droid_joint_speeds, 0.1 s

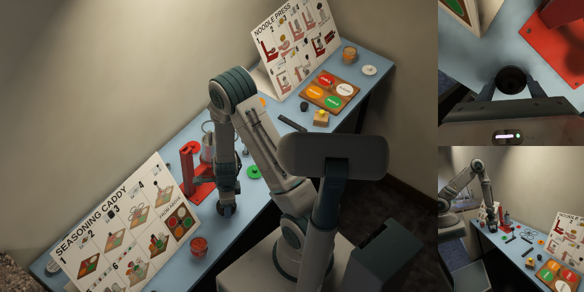R joints 2 46 -1 133 33 1 87, 405 -18 20, 0 0 -100, 84 -55 0, 66. Torso joints 566. Base. Camera -374 612 1586, 49 -38 -78, -64 -77 -3

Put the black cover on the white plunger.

[-0.17, -0.29, -0.20, 0.10, -0.06, 0.23, -0.04, 0.48, 0.000, 0.000, 0.000, 0.00]
